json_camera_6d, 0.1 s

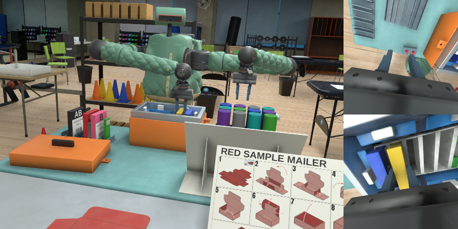R 47 -14 1577, -5 96 27, -98 -11 19, 28. L 354 -85 1514, -5 96 27, -97 -10 20, 40. Camera 586, 5 -96 -27
{"right": {"position": [0.047, -0.014, 1.577], "rotation": [-0.214, 0.253, -0.944, -0.975, -0.106, 0.193], "gripper": 0.028}, "left": {"position": [0.354, -0.085, 1.514], "rotation": [-0.218, 0.253, -0.943, -0.975, -0.101, 0.198], "gripper": 0.040}}

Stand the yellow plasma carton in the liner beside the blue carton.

{"right": {"position": [0.047, -0.013, 1.577], "rotation": [-0.214, 0.256, -0.943, -0.976, -0.098, 0.195], "gripper": 0.043}, "left": {"position": [0.354, -0.085, 1.514], "rotation": [-0.218, 0.253, -0.943, -0.975, -0.102, 0.198], "gripper": 0.041}}
